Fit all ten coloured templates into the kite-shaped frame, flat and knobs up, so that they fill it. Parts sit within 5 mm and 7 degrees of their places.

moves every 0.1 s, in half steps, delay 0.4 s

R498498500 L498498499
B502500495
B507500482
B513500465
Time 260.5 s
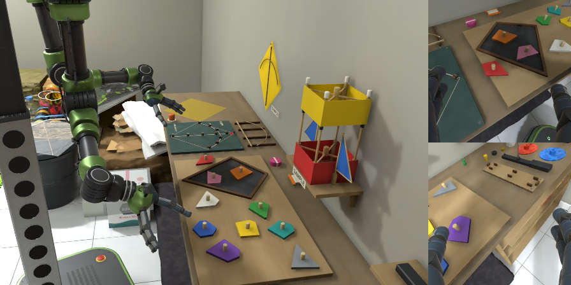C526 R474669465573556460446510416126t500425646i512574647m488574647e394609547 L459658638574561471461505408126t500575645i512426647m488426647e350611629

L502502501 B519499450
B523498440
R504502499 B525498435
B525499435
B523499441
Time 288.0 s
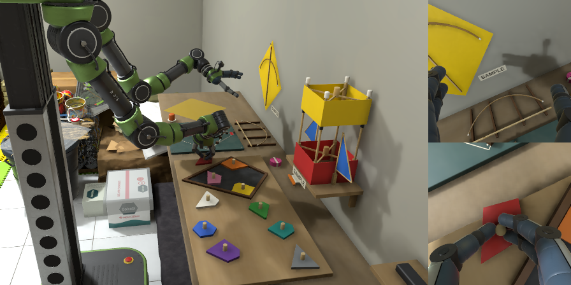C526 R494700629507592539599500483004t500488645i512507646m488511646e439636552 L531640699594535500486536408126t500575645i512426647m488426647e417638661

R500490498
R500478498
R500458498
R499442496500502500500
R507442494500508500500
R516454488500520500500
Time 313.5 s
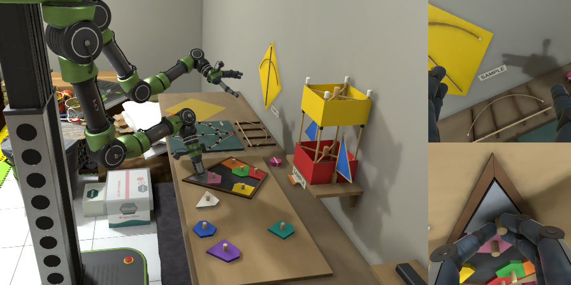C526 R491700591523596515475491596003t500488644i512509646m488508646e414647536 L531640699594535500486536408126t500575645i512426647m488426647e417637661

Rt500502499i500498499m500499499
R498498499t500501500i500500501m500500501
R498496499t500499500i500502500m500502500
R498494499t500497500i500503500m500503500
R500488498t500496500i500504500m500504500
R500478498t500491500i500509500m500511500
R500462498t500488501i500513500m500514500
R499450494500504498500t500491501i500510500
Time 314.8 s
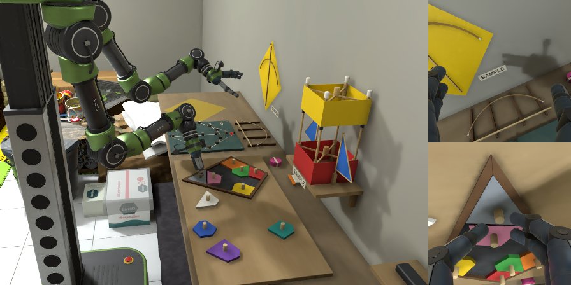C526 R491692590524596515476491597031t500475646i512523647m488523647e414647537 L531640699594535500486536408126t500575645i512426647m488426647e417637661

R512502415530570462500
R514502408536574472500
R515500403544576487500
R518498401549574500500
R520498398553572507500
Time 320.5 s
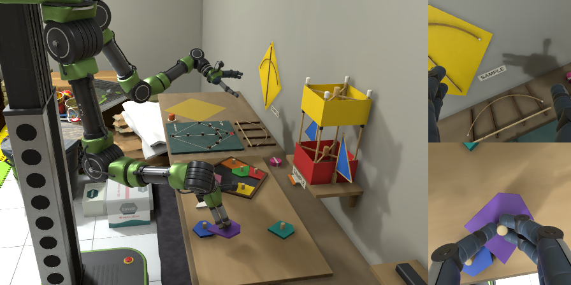C526 R512687503539592502509498400004t500489645i512508646m488511646e413648520 L531640698594535500486536408126t500575645i512426647m488426647e417638661

R495498637497500497500t500507497i500495498m500493497
R496498639498500499500
R496500639498500499500
R497498637497500497500i500495498
R497498637497500497500
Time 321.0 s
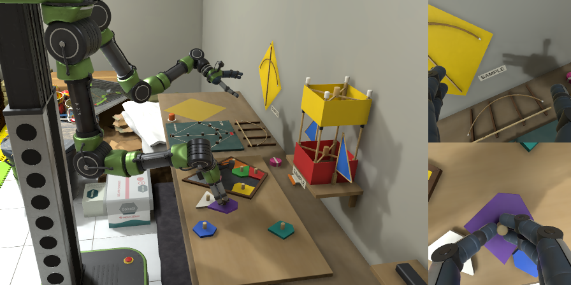C526 R512686535541591497508493401003t500490645i512508647m488511646e405648524 L531640698594535500486536408126t500575645i512426647m488426647e417638661

R497498637498500499500
R498498639498498499500
R495500637498498499500
R495498637498500499500
R496498633498500499500
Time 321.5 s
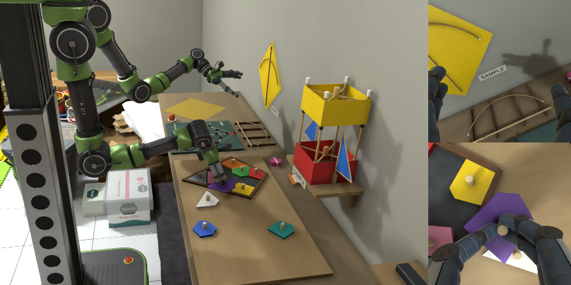C526 R512686567542591494508490401002t500490644i512508646m488511646e409648527 L531640699594535500486536408126t500575645i512426647m488426647e417637661

R497500620498500499500
R496506600498500499500
R498520565
R499532535
R499532511t500505498m500494498
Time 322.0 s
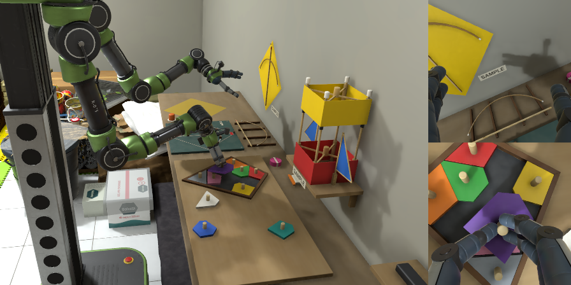C526 R511687598542590491508487401002t500490644i512508646m488511646e420646537 L531640699594535500486536408126t500575645i512426647m488426647e417638661

R498524500t500504499i500497499m500495498
R498514499
hold
R498500499
hold
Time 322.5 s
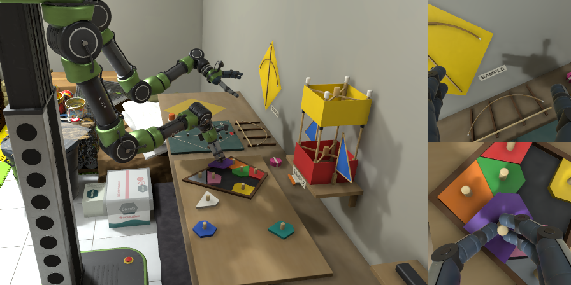C526 R511692610543590490507485401003t500490644i512508646m488511646e423645542 L531640699594535500486536408126t500575645i512426647m488426647e417638661

hold
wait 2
R500504498500500506500
R502508500497502513500
R502508500
R500506500
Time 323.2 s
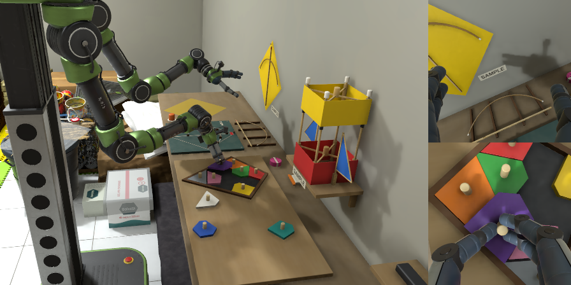C526 R511693610543590490508486401003t500489645i512508646m488511646e422645542 L531640699594535500486536408126t500575645i512426647m488426647e417638661

R499506496
R497508497
R495508497
R493506498502500501500
R497506497504500507500
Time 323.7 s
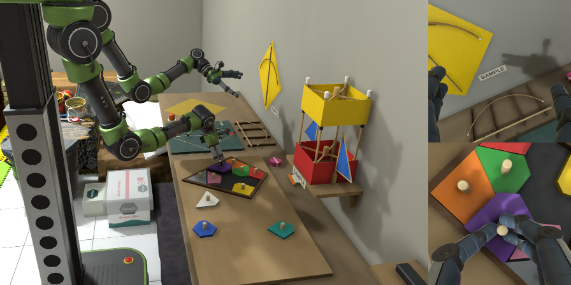C526 R511695610537592489508485401003t500489645i512508646m488511646e425644543 L531640699594535500486536408126t500575645i512426647m488426647e417638661

R501510496507500513500
R505512495510500516500
R505510495511500518500
R506506499508500515500
R504502501504500509500
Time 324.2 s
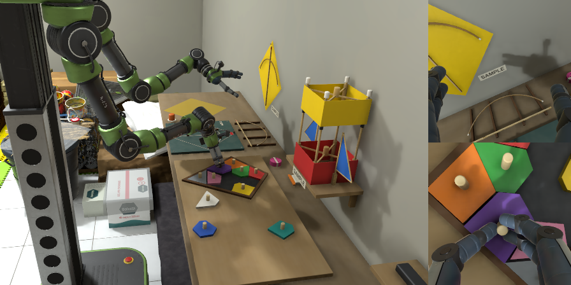C526 R511698610534594491508487401003t500489645i512508646m488511646e426644543 L531640699594535500486536408126t500575645i512426647m488426647e417638661

R502502501503500505500
hold
hold
hold
Rt500502499i500498499m500498499
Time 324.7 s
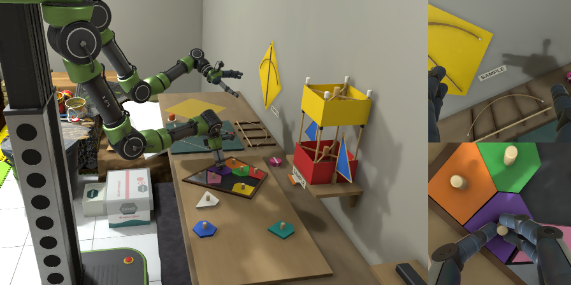C526 R512700610525597496509493401003t500489645i512508647m488511646e429642544 L531640699594535500486536408126t500575645i512426647m488426647e417638661

R499496496t500501500i500499500m500499500
Rt500498500i500502500m500501500
R497494497t500497500i500503500m500503500
R498488499t500496500i500504500m500504500
R498478499t500492500i500510500m500509500
R497460497t500488500i500514500m500512500
R496448493501502498500
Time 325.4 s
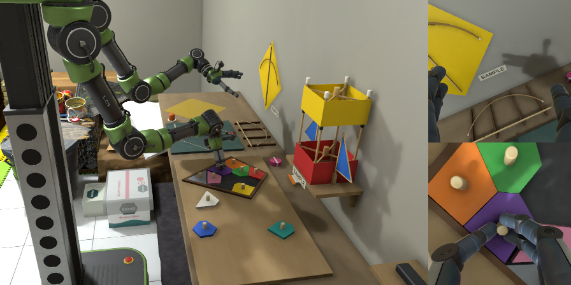C526 R512699610524597496509494401006t500488645i512509647m488512647e430642544 L531640699594535500486536408126t500575645i512426647m488426647e417638661

R488454476502512493500m500506500
R479472456503524489500t500497500
R466488430506538482500
R461496417507546478500
R463504427505540480500
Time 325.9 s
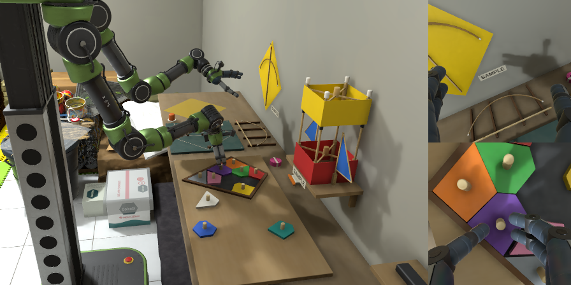C526 R512692609525597497508494401031t500476645i512523647m488524646e428643543 L531640699594535500486536408126t500575645i512426647m488426647e417638661

R474510447502528485500
R487514472500516492500
R495516489
R497512497500502500500
hold
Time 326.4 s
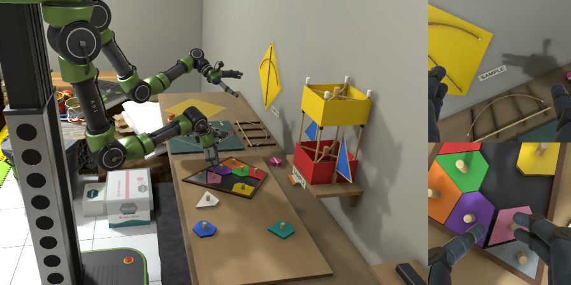C526 R505690595536593492480499402034t500474645i512525647m488525647e411648530 L530640698594534499486536408126t500575645i512426647m488426647e417638661

hold
hold
hold
R500516498t500504500i500496500m500496500
R500534500i500495500m500495500
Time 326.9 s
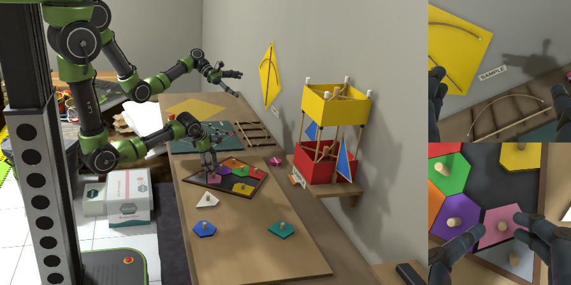C526 R504693592537592490475500403034t500474645i512525647m488525647e409648529 L531640699594535500486536408126t500575645i512426647m488426647e417637661

R500536498t500504500i500495500
R500524498t500504500i500495500m500495500
R498512499t500504500i500495500m500495500
R498508499t500504500i500495500m500495500
Rt500504500i500495500m500495500
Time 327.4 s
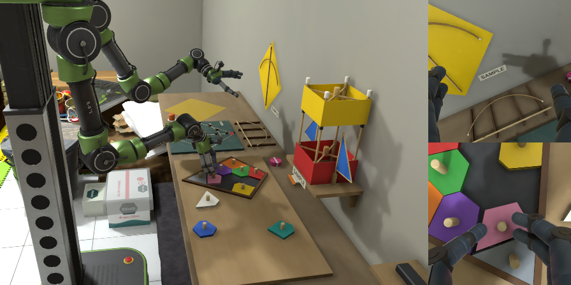C526 R504697592537592490475500403028t500477645i512522647m488522647e409648529 L531640699594535500486536408126t500575645i512426647m488426647e417638661

Rt500504500i500495500m500495500
Rt500504500i500495500m500495500
Rt500504500i500495500m500495500
Rt500504500i500494500m500495500
Rt500504500i500494500m500495500
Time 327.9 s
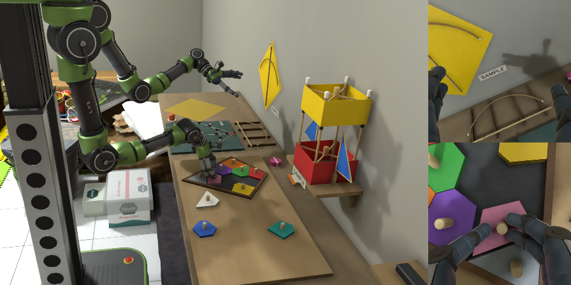C526 R504700592537592490475500403014t500483645i512514647m488514647e409648529 L531640699594535500486536408126t500575645i512426647m488426647e417637661

Rt500501500i500499500m500499500
Rt500504498i500497498m500497498
Rt500507497i500495497m500495497
Rt500508496i500494497m500493497
hold
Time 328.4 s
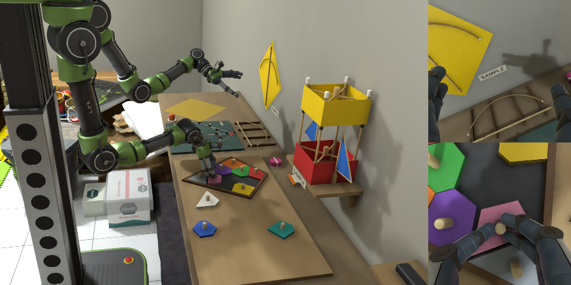C526 R504699592537592490475500403006t500487646i512509648m488510647e409648529 L531640699594535500486536408126t500575645i512426647m488426647e417637661

Ri500494498
hold
hold
R500490498
R500480498
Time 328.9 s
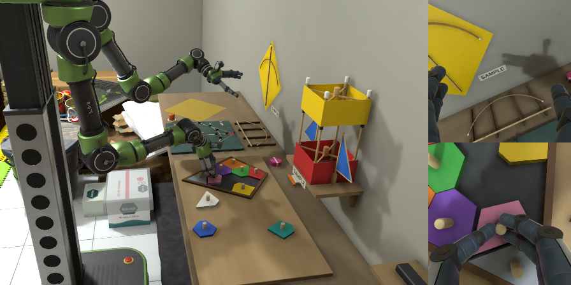C526 R504699592537592490475500403004t500488644i512508646m488509646e409648529 L531640699594535500486536408126t500575645i512426647m488426647e417637661

R500458498
R500442498500498500500
R500442494500490500500
R503456489498480500500
R509476479498458500500
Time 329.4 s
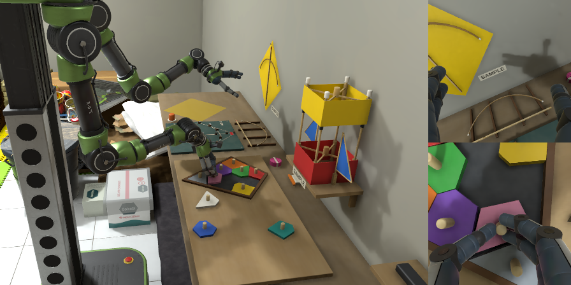C526 R504696592537592490475500403003t500488644i512508647m488509646e409648529 L531640699594535500486536408126t500575645i512426647m488426647e417638661

R515488471496438499500
R519496462496422499500
R521498460496414499500
R523498459495408497500
R523498461495410497500
